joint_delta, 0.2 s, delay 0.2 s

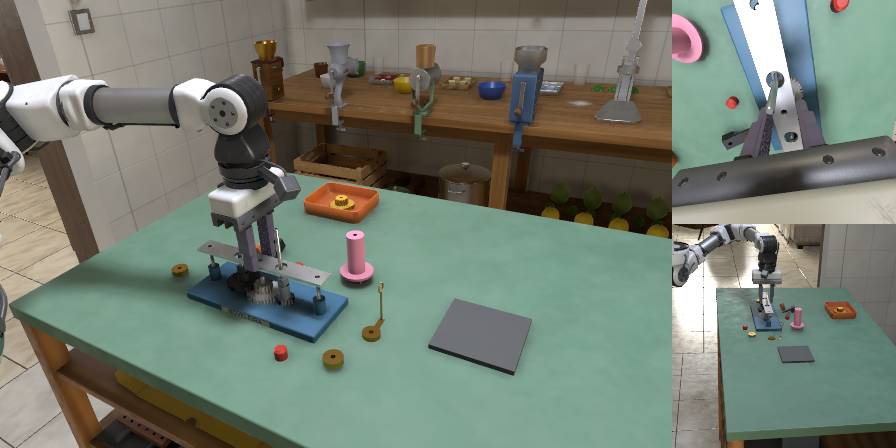R joints -41 108 76 124 68 91 14, 578 -161 83, 1 0 -100, -98 18 -1, 30. Torso joints 568. Base. Camera 51 -495 458, 82 33 -47, 34 -94 -6

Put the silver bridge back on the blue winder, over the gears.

R500497505502505497500470 B500500500
